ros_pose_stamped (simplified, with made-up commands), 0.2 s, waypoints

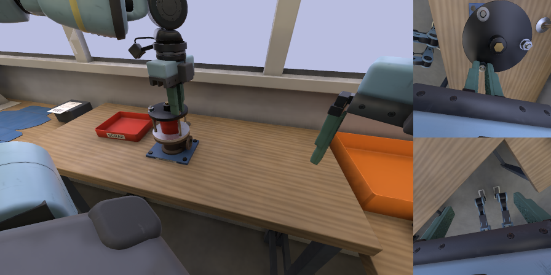R 432 17 207, 0 0 -100, 0 -100 0, 110. L 426 400 166, 0 0 -100, 95 31 0, 12. Camera 203 63 357, 57 58 -58, 71 -70 0
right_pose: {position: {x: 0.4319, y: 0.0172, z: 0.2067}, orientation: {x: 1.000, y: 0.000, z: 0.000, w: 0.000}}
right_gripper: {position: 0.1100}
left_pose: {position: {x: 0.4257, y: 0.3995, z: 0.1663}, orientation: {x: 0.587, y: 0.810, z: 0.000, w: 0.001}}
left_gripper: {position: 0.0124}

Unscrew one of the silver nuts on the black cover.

right_pose: {position: {x: 0.4318, y: 0.0171, z: 0.2068}, orientation: {x: 1.000, y: 0.000, z: 0.000, w: 0.000}}
left_pose: {position: {x: 0.4254, y: 0.3996, z: 0.1670}, orientation: {x: 0.390, y: 0.921, z: 0.000, w: -0.001}}
left_gripper: {position: 0.0004}
